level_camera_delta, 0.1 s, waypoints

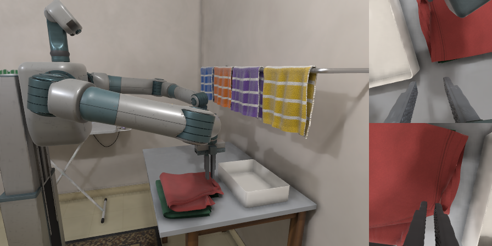R 116 487 949, 3 100 1, 97 -3 26, 14. L 117 415 1131, 17 99 2, -98 17 -12, 50. Base. Camera 1392, 0 24 97, 100 0 0

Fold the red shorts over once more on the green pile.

R480545500499502503500 L499501499500500501500 B500500500
